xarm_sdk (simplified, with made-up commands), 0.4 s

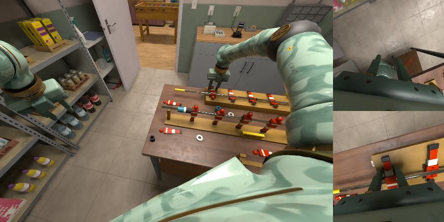R 530 -525 67, 0 0 -100, -57 -82 0, 34. L 500 218 213, 19 6 -98, 32 -95 0, 42. Base. Head -23 50. Camera 125 -30 524, 59 -25 -77, -39 -92 0
right.set_servo_cartesian([529.7, -525.2, 66.9, -179.8, 0.0, -34.7])
right.set_gripper_position(266)
left.set_servo_cartesian([500.0, 218.5, 212.9, 179.8, -11.5, 19.0])
left.set_gripper_position(327)
base.move(0.0, 0.0, 0.0)
head.move(-23.0, 50.4)

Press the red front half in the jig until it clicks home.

right.set_servo_cartesian([514.5, -514.6, 83.5, -179.4, 0.0, -34.7])
right.set_gripper_position(57)
left.set_servo_cartesian([499.8, 218.4, 213.1, 179.8, -11.5, 19.0])
left.set_gripper_position(331)
base.move(0.1, 0.1, 0.0)
